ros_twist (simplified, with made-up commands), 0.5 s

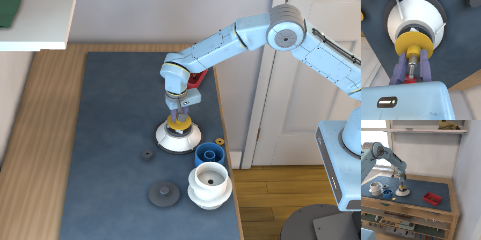R 668 -67 105, -1 0 -100, 93 36 -1, 27. Base. Camera 732 1052 1158, -5 -72 -69, -100 4 4

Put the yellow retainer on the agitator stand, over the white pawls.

twist: {linear: {x: 0.000, y: 0.000, z: -0.009}, angular: {x: 0.00, y: 0.00, z: 0.00}}
gripper: {position: 0.038}
cmd_vel: {linear: {x: 0.000, y: 0.000}, angular: {z: 0.000}}
